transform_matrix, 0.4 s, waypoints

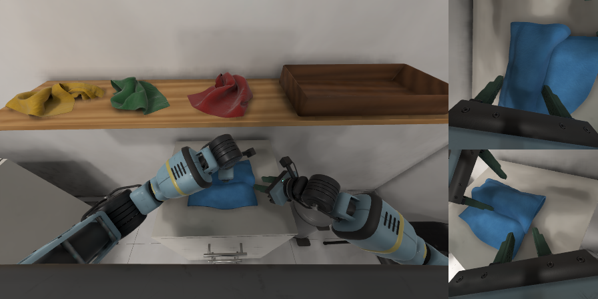R 459 -136 822, 51 50 -70, 69 -72 -1, 37. L 520 -2 826, 36 1 -93, -93 -5 -36, 81. Base. Head 0 49. Camera 186 0 1323, 66 0 -75, 0 -100 0
right matrix: 0.510 0.693 0.510 0.459 0.479 -0.721 0.501 -0.136 0.714 -0.011 -0.700 0.822; gripper: 0.037
left matrix: 0.047 -0.931 0.363 0.520 -0.999 -0.048 0.006 -0.002 0.012 -0.363 -0.932 0.826; gripper: 0.081
base: 0.000 0.000 0.000
head: 0.002 0.851

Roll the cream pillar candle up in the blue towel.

right matrix: 0.511 0.692 0.510 0.460 0.478 -0.722 0.501 -0.136 0.714 -0.012 -0.700 0.822
left matrix: 0.037 -0.943 0.331 0.529 -0.999 -0.037 0.004 -0.002 0.008 -0.331 -0.944 0.798
head: 0.002 0.849
